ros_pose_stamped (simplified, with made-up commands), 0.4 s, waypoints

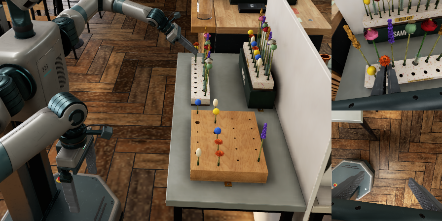R 378 -422 187, 0 0 -100, 0 -100 0, 128. L 583 593 111, 74 7 -67, 9 -100 0, 6. Base. Camera 715 -1048 926, -14 80 -58, 99 16 -1
right_pose: {position: {x: 0.3778, y: -0.4223, z: 0.1872}, orientation: {x: 1.000, y: -0.001, z: -0.001, w: 0.000}}
right_gripper: {position: 0.1280}
left_pose: {position: {x: 0.5831, y: 0.5928, z: 0.1106}, orientation: {x: -0.911, y: -0.043, z: -0.409, w: 0.020}}
left_gripper: {position: 0.0057}
base: {forward: 0.0000, left: 0.0000, turn_left: 0.000}

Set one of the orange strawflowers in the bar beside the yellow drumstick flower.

right_pose: {position: {x: 0.3777, y: -0.4230, z: 0.1869}, orientation: {x: 1.000, y: -0.001, z: 0.000, w: 0.000}}
left_pose: {position: {x: 0.5826, y: 0.5920, z: 0.0794}, orientation: {x: -0.911, y: -0.044, z: -0.408, w: 0.020}}
left_gripper: {position: 0.0071}
base: {forward: 0.0002, left: -0.0005, turn_left: 0.000}
